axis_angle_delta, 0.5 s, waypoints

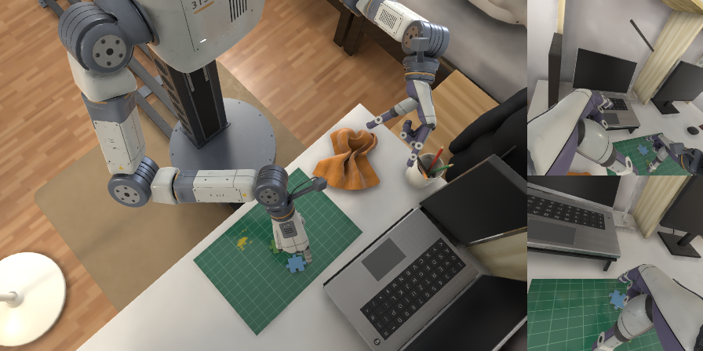R 536 -115 86, 11 24 -96, 87 -49 -2, 73, tips 15 -13 123, 15 106 124, 6 44 74, -10 40 66, -21 39 59. L 525 125 317, 0 -84 -54, -100 1 -3, 72, tips 15 12 123, 16 -105 124, 6 -44 76, -11 -40 70, -22 -38 65. Base. Camera 581 -301 1092, -23 21 -95, 66 75 1

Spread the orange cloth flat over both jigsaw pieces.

right position: -1.8 3.4 0.5; rotation: 0.51 -0.46 -0.73 5.4; gripper: 5.2; thumb: 0.0 1.4 0.2; index: 0.0 -1.8 0.2; middle: 0.0 0.0 -0.1; ring: 0.0 0.0 0.0; little: 0.0 0.0 0.0
left position: 0.0 0.8 -4.0; rotation: 0.75 0.15 0.65 6.0; gripper: 5.1; thumb: 0.0 -1.6 0.2; index: 0.0 1.5 0.2; middle: 0.0 0.1 -0.1; ring: 0.1 -0.1 -0.4; little: 0.0 0.0 -0.5
base: 0.1 0.0 0.0
